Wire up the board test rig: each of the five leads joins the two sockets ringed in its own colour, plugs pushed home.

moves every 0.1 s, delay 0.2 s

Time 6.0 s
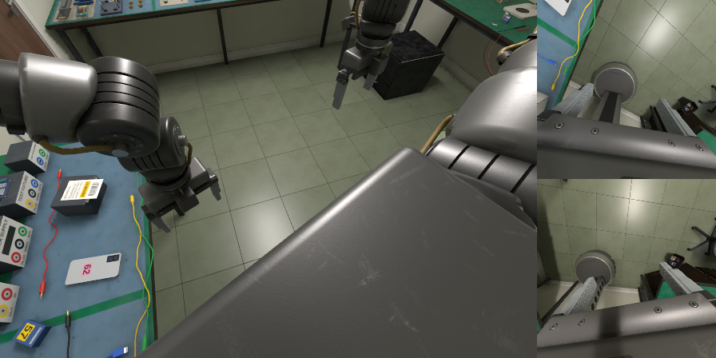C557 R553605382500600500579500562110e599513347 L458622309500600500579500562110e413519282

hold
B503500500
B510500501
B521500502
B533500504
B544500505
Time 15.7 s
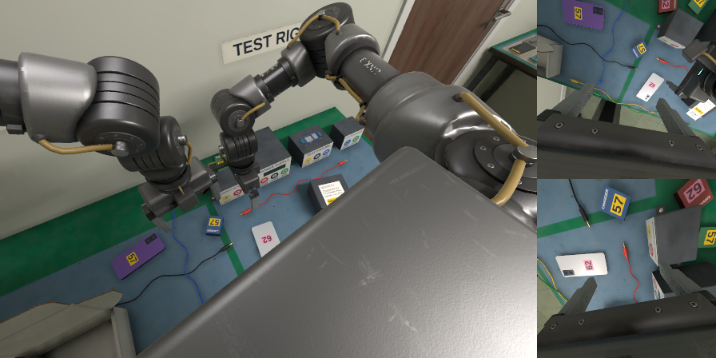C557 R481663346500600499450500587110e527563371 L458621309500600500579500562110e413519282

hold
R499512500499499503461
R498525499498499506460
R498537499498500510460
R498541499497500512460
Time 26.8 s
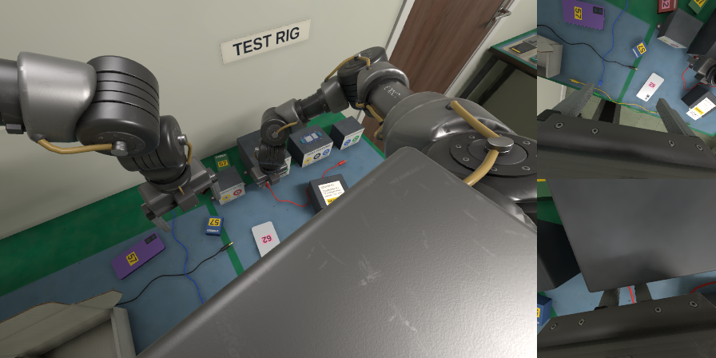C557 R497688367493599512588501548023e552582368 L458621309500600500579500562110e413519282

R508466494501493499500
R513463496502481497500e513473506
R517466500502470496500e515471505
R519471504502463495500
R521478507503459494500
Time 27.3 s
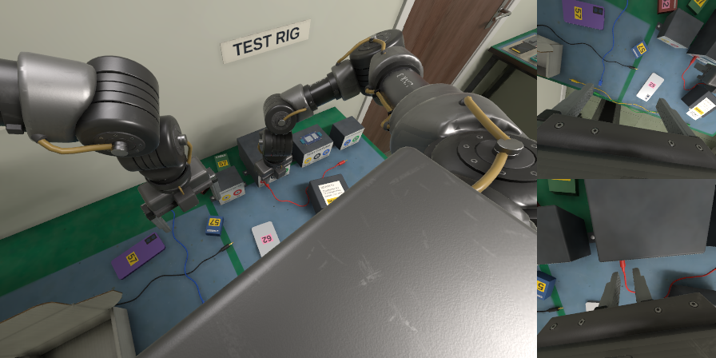C556 R504670366493599513568496573023e558571371 L458621309500600500579500562110e413519282

R523483510503457494500
R525487512503455494500
R526489512503454494500e525486495
R527492511503453493503e525487495
R526494511504452494500e523489493
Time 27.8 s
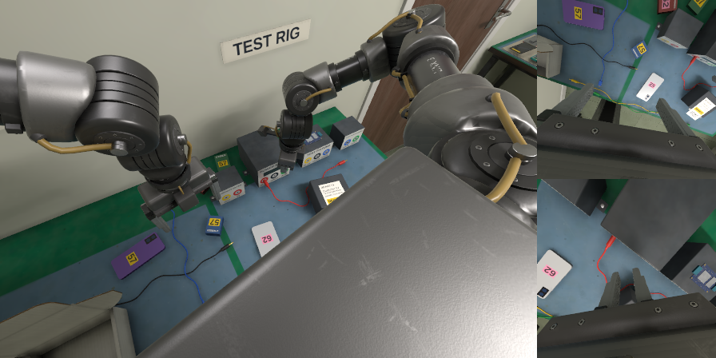C557 R515663371493599513502488599023e572563369 L458621309500600500579500562110e413519282

R525496511503452494504
R525497512503452494500
R525498511504452494500
R524499511504452494500
R524499511503452494500
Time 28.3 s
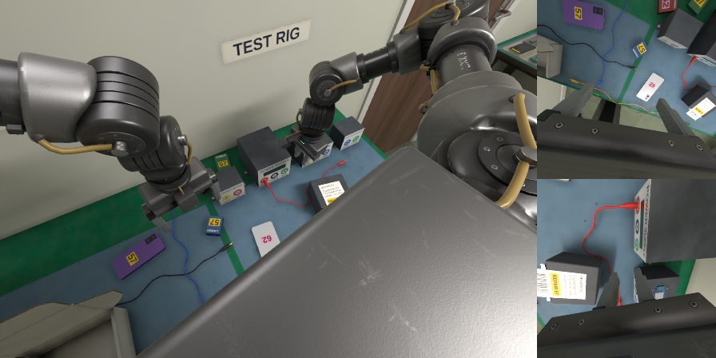C557 R529661376493599513424487564027e585559365 L458621309500600500579500562110e413519282

R524500511503452494500e517493492
R524500510504451494503
R523501511504452494500
R524502510503452494504
R525502511503452494500
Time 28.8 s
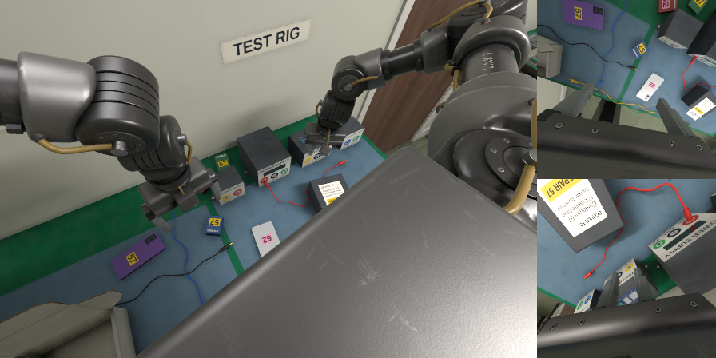C557 R541661382493599513402496481027e595556360 L458621309500600500579500562110e413519282

R526503511503452494500
R526505512503452494500
R526508512503451494503
R527510512503451495500e512507490
R526514511503453495500
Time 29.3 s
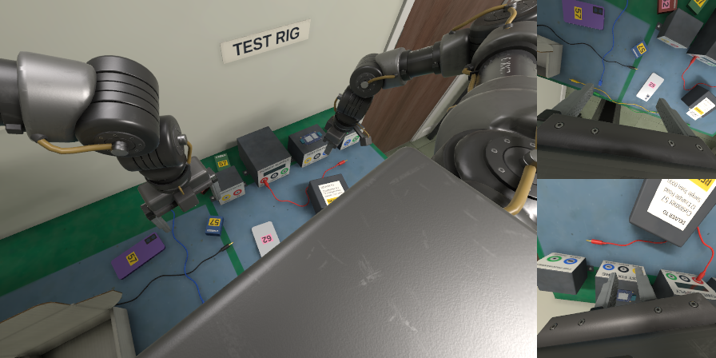C557 R555663388493599512452507412034e602557356 L458621309500600500579500562110e413519282

R526519511504454495500
R523525511504455495500
R521530509503457495500
R515531507502467496500
R509529503501482497500
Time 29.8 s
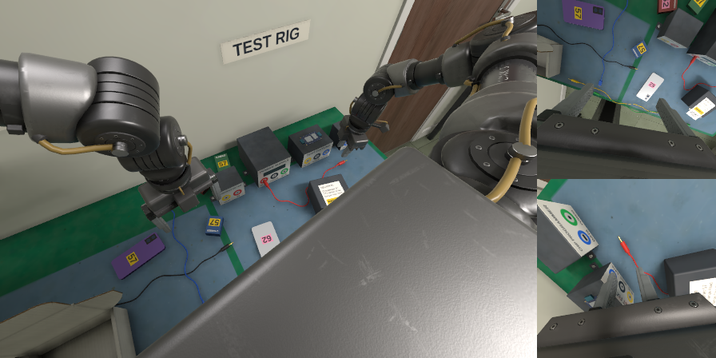C557 R568675394493599511533513406034e602561355 L458621309500600500579500562110e413519282

R504520501501494499500
R501509500
hold
hold
hold
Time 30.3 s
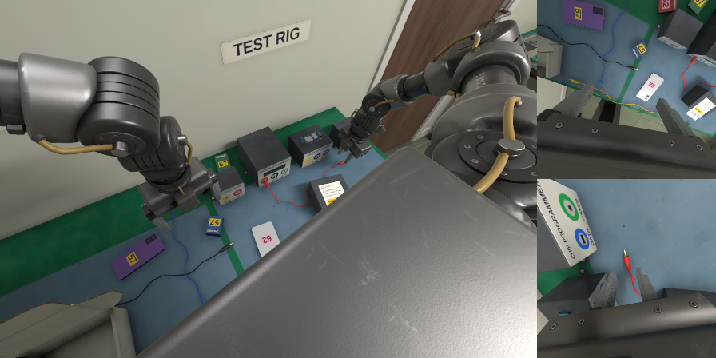C557 R570684395493599511548513413034e598566357 L458621309500600500579500562110e413519282

hold
R500507501500500500495
R501514502500500500489
R501519501e486509507
R500521500500501499500e486511506
R499518501e488511504
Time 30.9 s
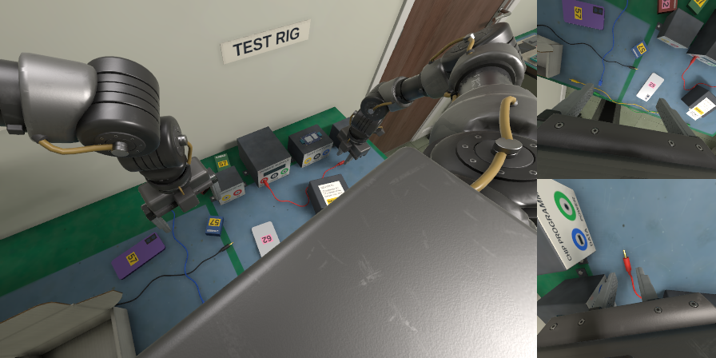C557 R571688396493599511548513413034e595568359 L458621309500600500579500562110e413519282

R500513500
R501506499
R500502499
hold
R500500500500500500477
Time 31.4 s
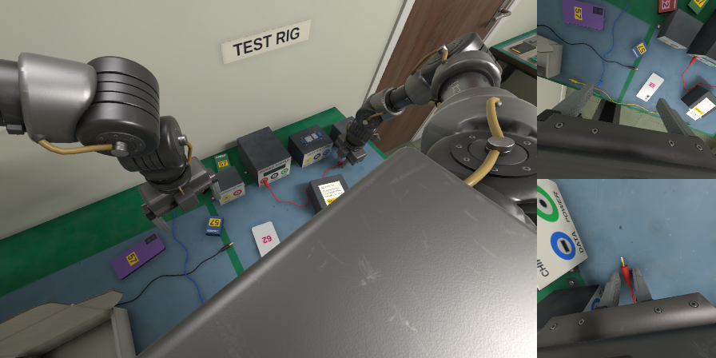C557 R571695396494599511547513413023e591572360 L458621309500600500579500562110e413519282

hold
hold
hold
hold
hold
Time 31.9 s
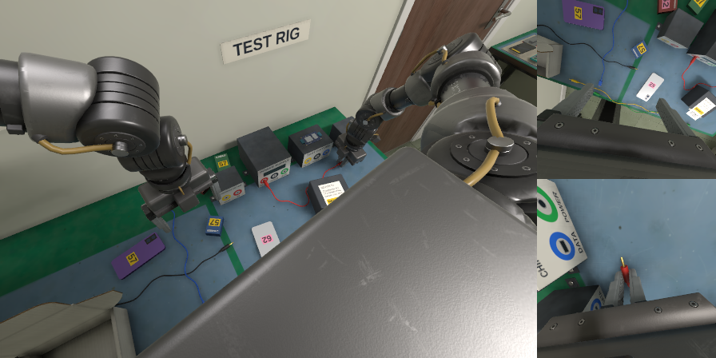C557 R571695396494599511547513413011e591572360 L458621309500600500579500562110e413519282

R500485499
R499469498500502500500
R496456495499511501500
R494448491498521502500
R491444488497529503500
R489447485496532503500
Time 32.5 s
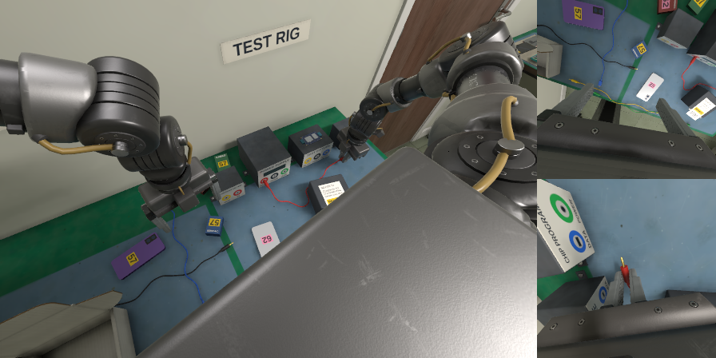C557 R570681394494599511537512408012e601562355 L458621309500600500579500562110e413519281

R488449485495534503500
R487449484494536502500
R485451480494537502500
R481453475493536501500
R478459470492535500500
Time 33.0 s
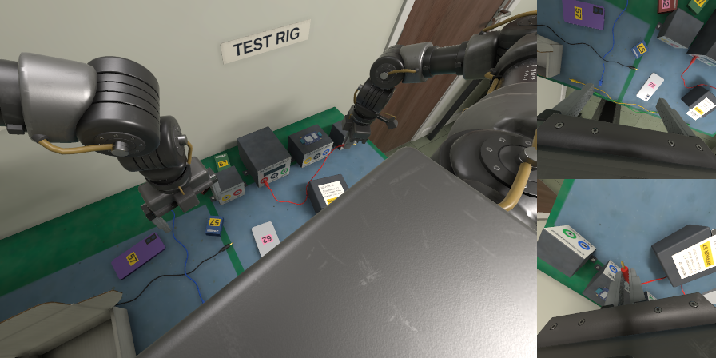C557 R564653386494600507478506403010e611555348 L458621309500600500579500562110e413519282

R475465466491535499500
R471472461491535498500
R469478458490535497500
R468484456490535496500e477489518 Le500501500
R466489455491535494500e469484522
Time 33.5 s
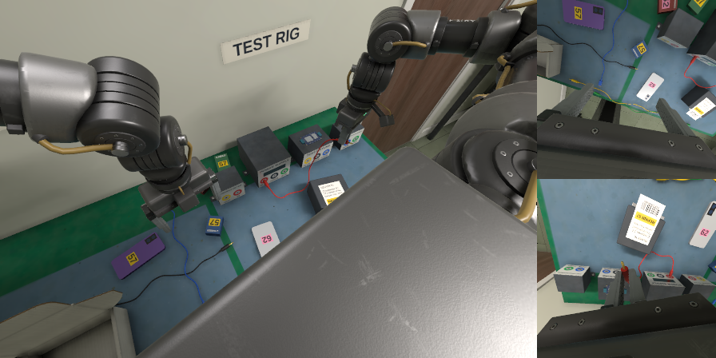C557 R551635369496600497424495435010e607552352 L458621309500600500579500562110e413519282

R464492455492534492500e459479526
R463493456493534491500e453478527
R460494460495534490500
R457496465498534489500
R454497473500534488500
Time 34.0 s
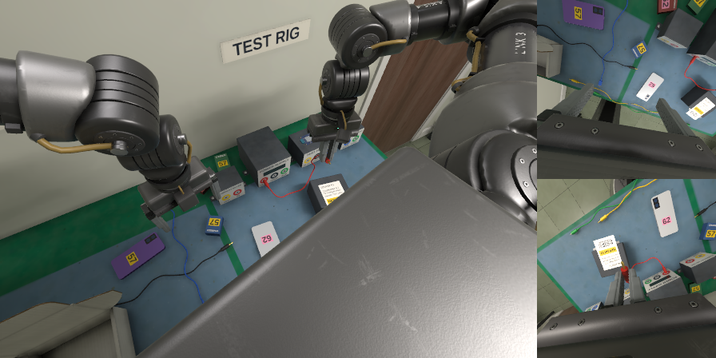C557 R533629347502599485400501492010e585542365 L458621309500600500579500562110e413519282

R452497480503536489500
R453500490505538491500e434491508
R456503497507538492500
R461509502507539494500
R466517502507539495500
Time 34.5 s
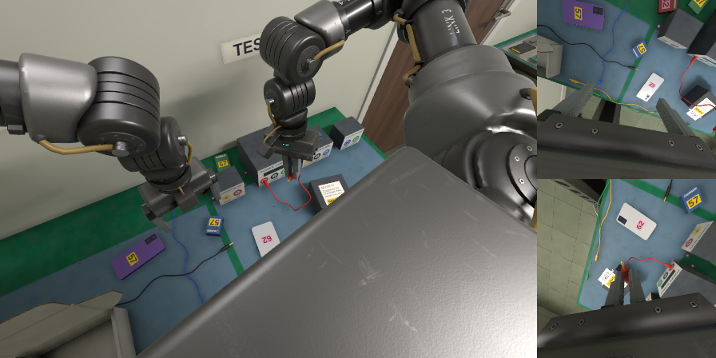C557 R510628337511598484418518554010e550537372 L458621309500600500579500562110e413519282

R471525503507539496500
R475531503508541497500
R479535502508542499500e479525499
R482539501507542499500e481527498
R486540502507542500500
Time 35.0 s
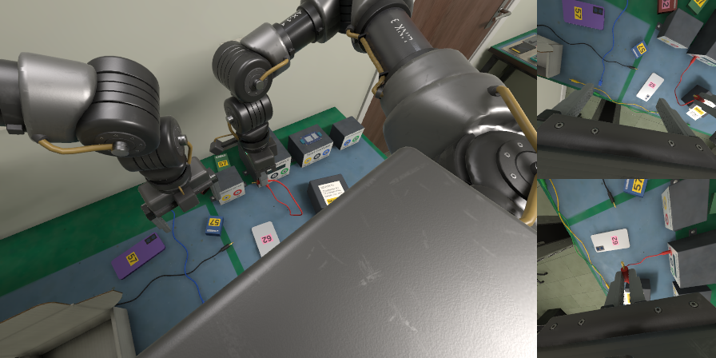C557 R493640338510599490477512596010e533548372 L458621309500600500579500562110e413519282

R489542502507542501500
R490544502507542503500
R490545502506541503500
R489545502504540503500
R489545503503539502500
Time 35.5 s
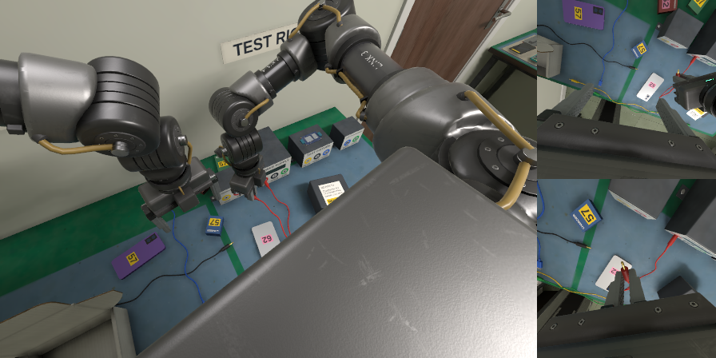C557 R486663339503600497550501586010e527566370 L458621309500600500579500562110e413519282

R489544508502530502500
R488540515501519501500
R488528520500509501500
R489514520500503501500
R493503512
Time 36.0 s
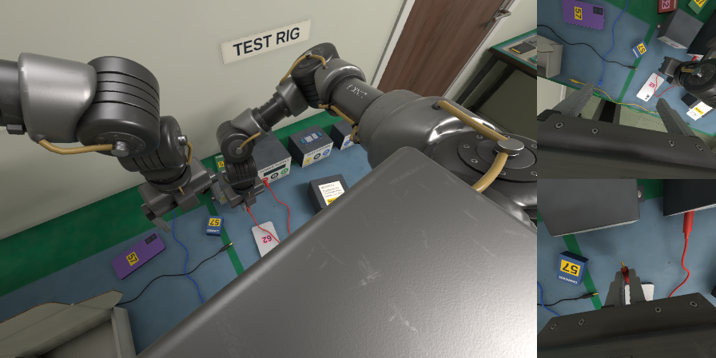C557 R480686344500600499587500549010e526583366 L458621309500600500579500562110e413519282

R497500504
hold
hold
hold
hold
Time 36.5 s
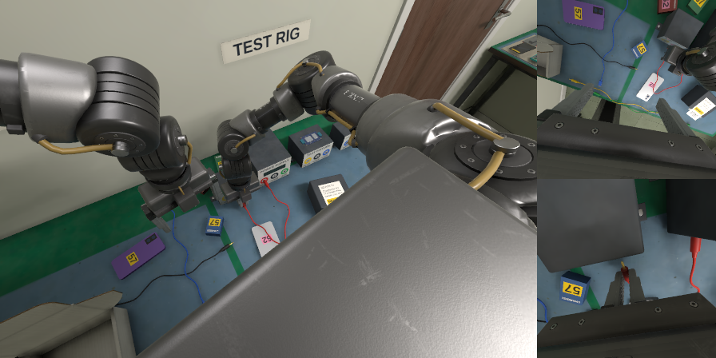C557 R477687348499600500588501548010e525583366 L458621309500600500579500562110e413519282

R500499501500500499500
R499498503
R498497504499501498500
R498498504
R497499504
R498500505
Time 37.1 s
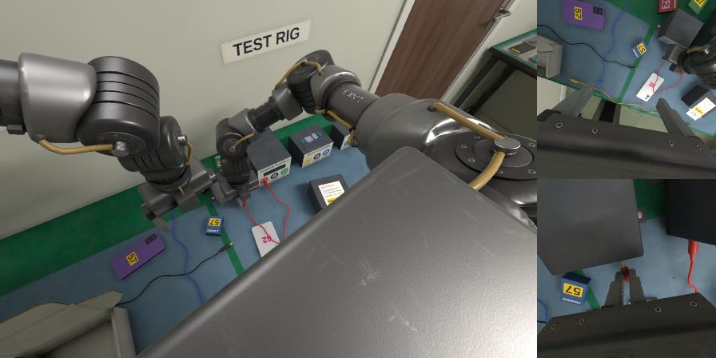C557 R477687349501600499588500547010e524582365 L458621309500600500579500562110e413519282

R498500505
R497500505
R497500505
R497500505
R497500506
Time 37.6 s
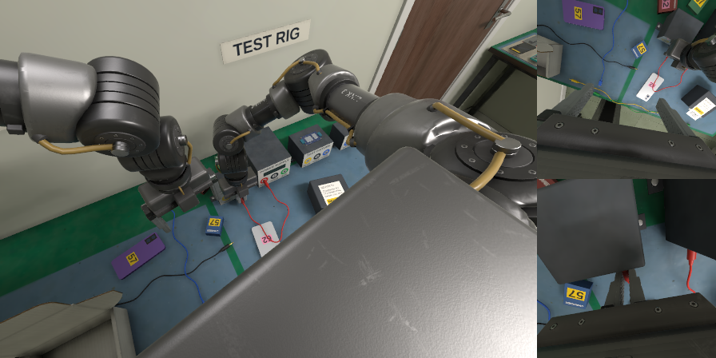C557 R475687352501600498588499547010e523582365 L458621309500600500579500562110e413519282

R496500508
R495500511
R493500513
R492499514
R492498515
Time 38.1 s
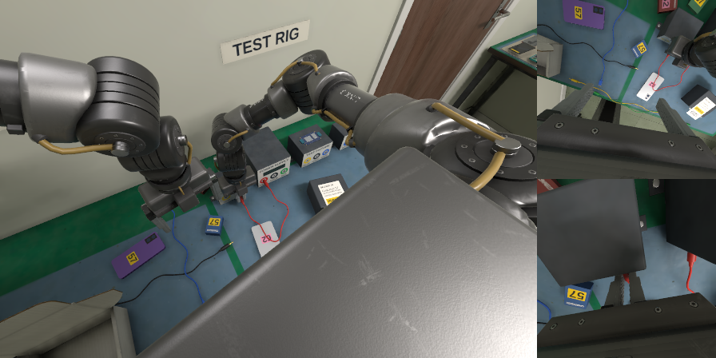C556 R475687353503600496588500548011e521583366 L458621309500600500579500562110e412519283

R492497514
R494498511e497494501
R494498511
R493497513
R492497514
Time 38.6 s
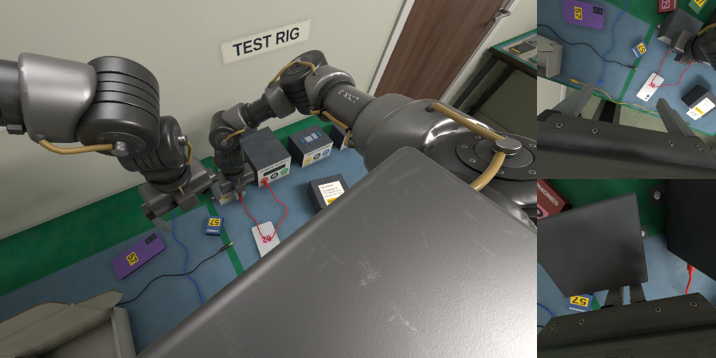C556 R473687356503600496588499548011e520582365 L458621309500600500579500562110e412519282

R499501502500500500500
hold
hold
hold
hold
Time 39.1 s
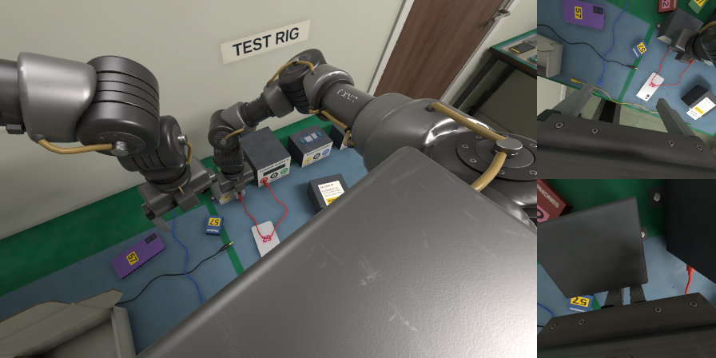C557 R474687356503600496588499547011e520582365 L458621309500600500579500562110e413519282

hold
hold
R498501503
R497501505
R496501507
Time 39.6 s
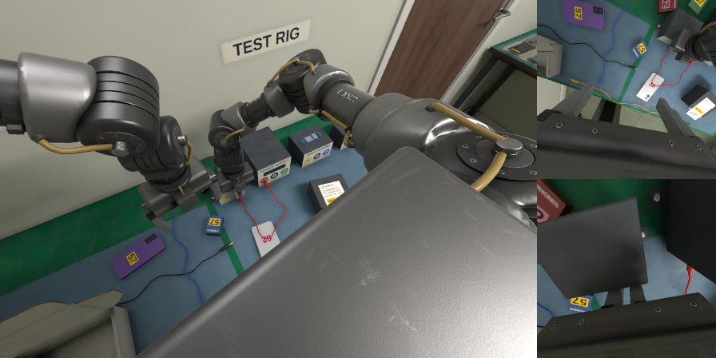C556 R474687356503600496588499547011e520582365 L458621309500600500579500562110e413519282

R495501510
R494501512
R493501514
R491501516
R490501518
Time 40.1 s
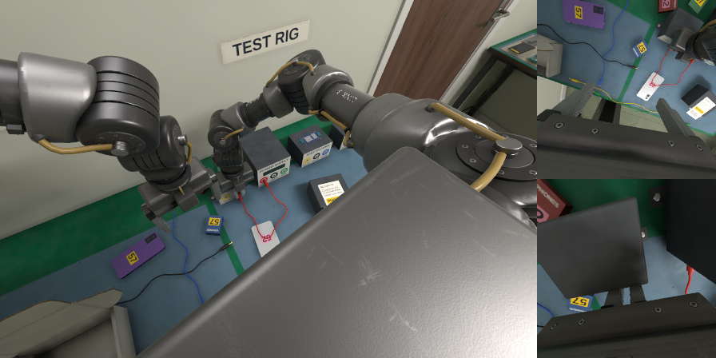C556 R473687357503600496588499548011e519582366 L458621309500600500579500562110e412519283

R498503503500500500500
R498502503
hold
R498501504
hold
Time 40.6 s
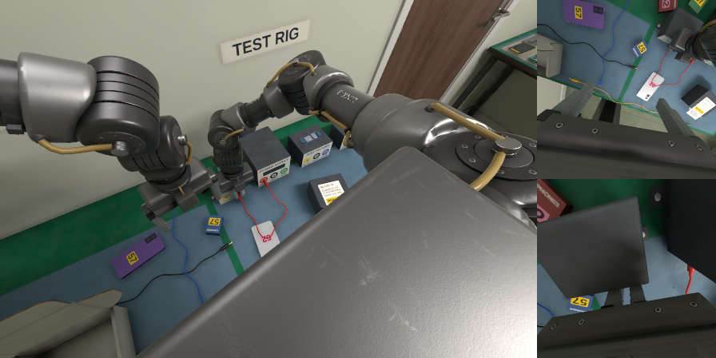C557 R474687355503600496588499547011e520582365 L458621309500600500579500562110e413519282

hold
hold
R497500506
R496500508
R495500510
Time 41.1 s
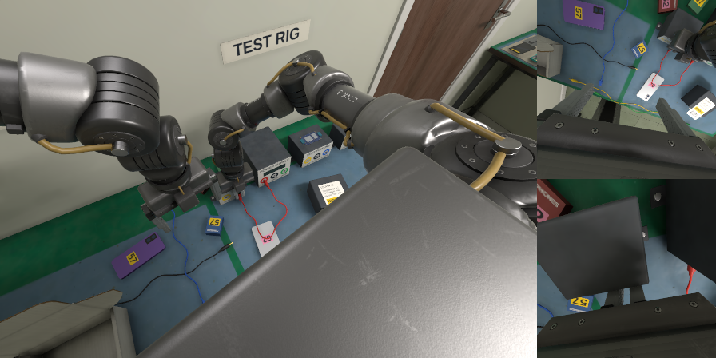C556 R473687356503600496588499548011e520582365 L458621309500600500579500562110e413519282

R494500513
R493500515
R492500517
R491500519
R490500521
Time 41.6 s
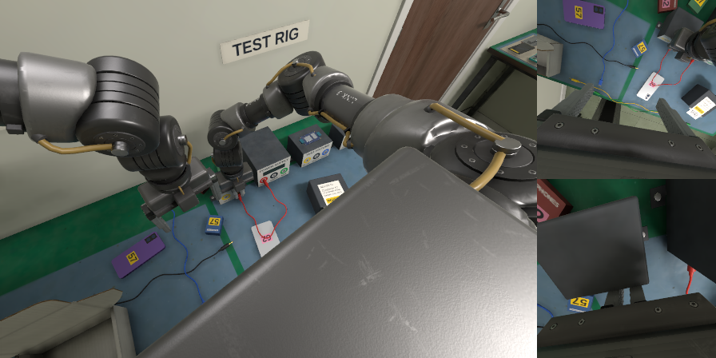C556 R473688358503600497588499548011e519583366 L458621309500600500579500562110e412519283

R488500523
R498503504
R498504505
hold
hold
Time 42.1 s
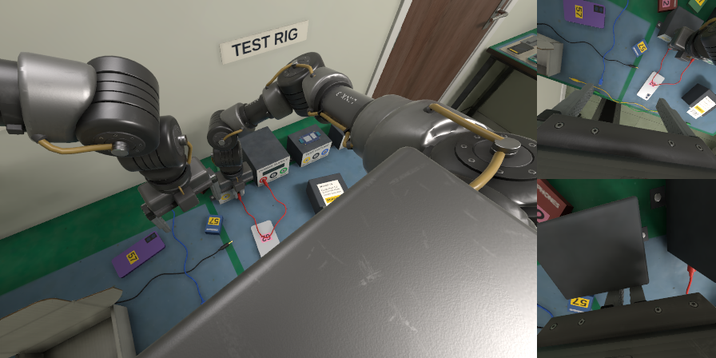C556 R473688357503600497588499548011e519583366 L458621309500600500579500562110e412519283

R496503506
hold
R498503504
R501502498
R505501491
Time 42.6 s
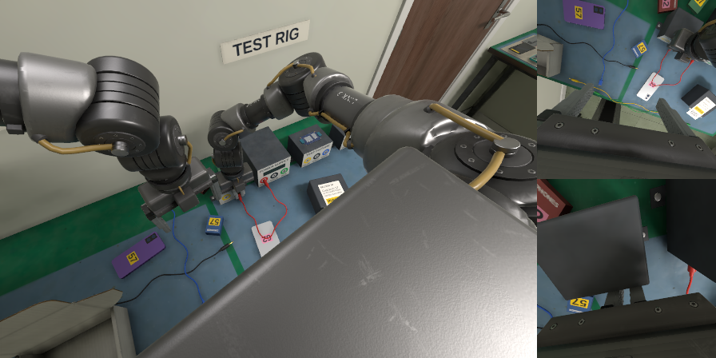C556 R473688356503600497588499548011e520583365 L458621309500600500579500562110e412519282

R510500482
R514499474499500500500
R516498472e510501502
R515498473499500501500e509501502
R512499478
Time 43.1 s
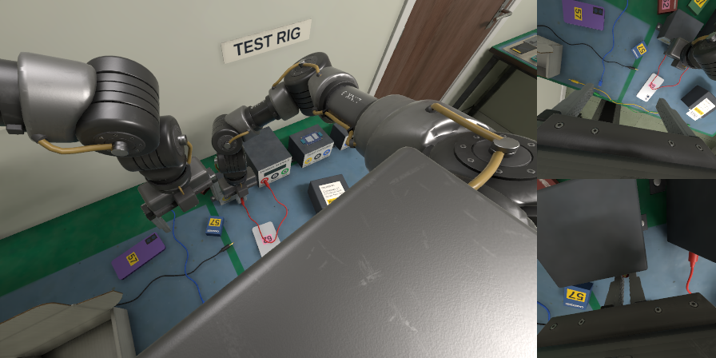C557 R477687348502600497588499548011e525584365 L458621309500600500579500562110e413519282

R509501483
R504504493
R499507500
R497508503
R497509504
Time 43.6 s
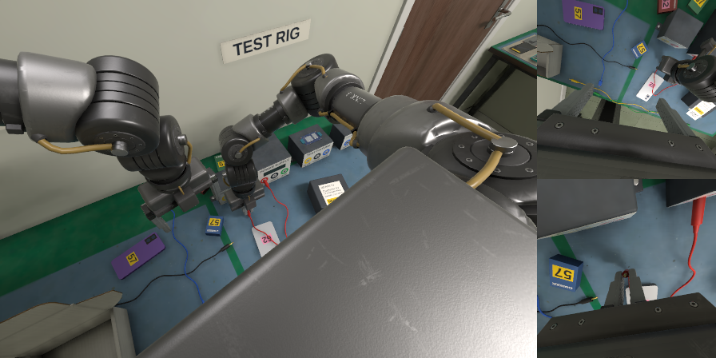C557 R482687341502600496588501548011e527585365 L458621309500600500579500562110e413519282

R498511504
R498512504
R499512503
R499512502
R499512501
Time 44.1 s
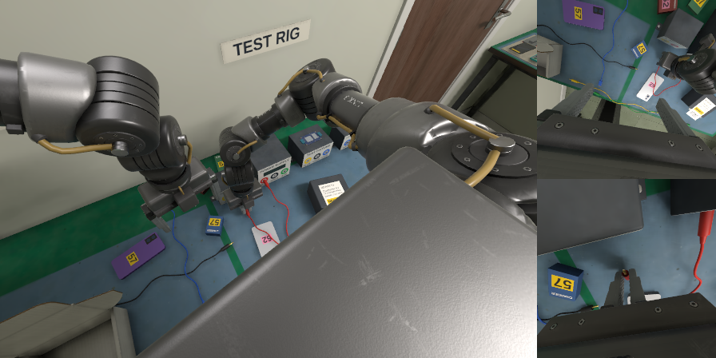C557 R480691344501600496588500547011e526587364 L458621309500600500579500562110e413519282

R499512501
R500509500
hold
hold
R500501501500500500500
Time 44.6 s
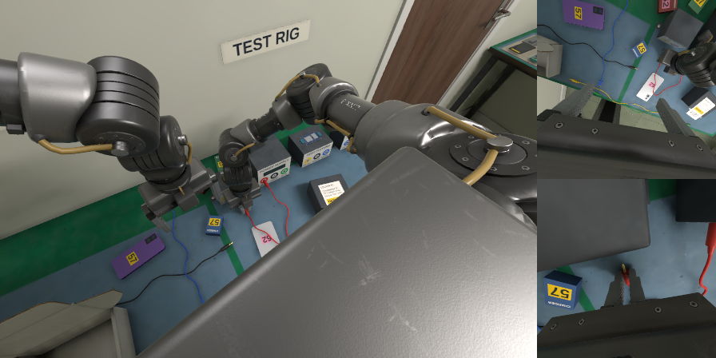C556 R479694345502600496588500548011e524589364 L458621309500600500579500562110e413519282

hold
hold
hold
hold
R500500500500500500500
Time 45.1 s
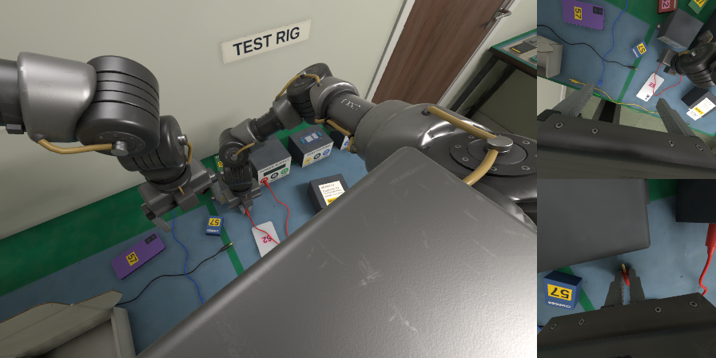C557 R479694345502600495588500548011e525589363 L458621309500600500579500562110e413519282

hold
hold
hold
R500500500500500500513
hold
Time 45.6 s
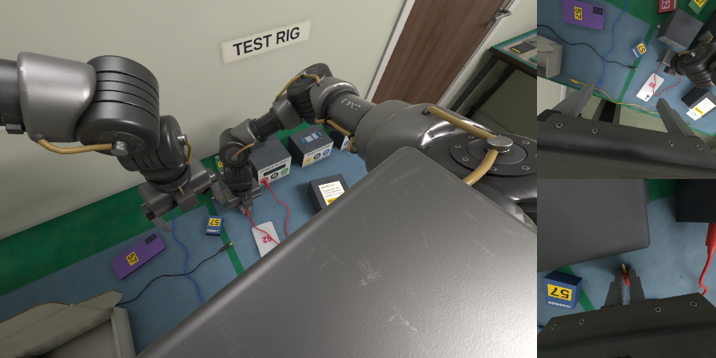C557 R479694345502600495588500548011e525589363 L458621309500600500579500562110e413519282

hold
hold
R500498499501500501510
R502492496505500503500
R504486494510500505500
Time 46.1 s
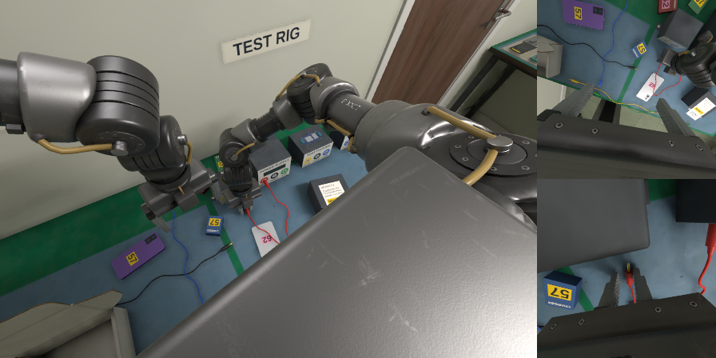C557 R479694345502600495588500548030e525588363 L458621309500600500579500562110e413519282

R504481494514500507500
R502481496514500507500
R500489498508501505500
hold
R500500500500500500500
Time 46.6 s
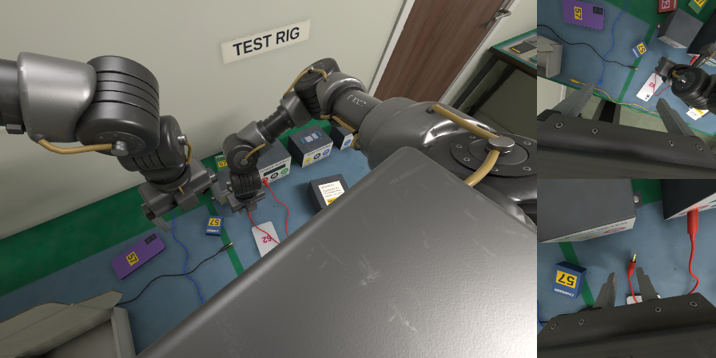C557 R480686343492599515588500547034e529586365 L458621309500600500579500562110e413519282

R500500500
hold
hold
hold
R500500500502490498500 L488493495500499500500
